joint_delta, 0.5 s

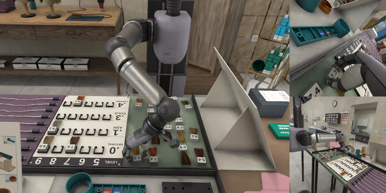R joints 96 18 64 64 -104 -91 125, 603 -147 880, 0 1 -100, 21 -98 -1, 23, tips 13 21 104, 20 57 105, 6 56 105, -9 35 50. Torso joints 754. Base. Camera 1037 -125 1433, -82 0 -58, -1 100 1

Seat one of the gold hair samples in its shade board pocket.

R568579515613509443510485t501507498i500498500m500496499r500500500 B500500500
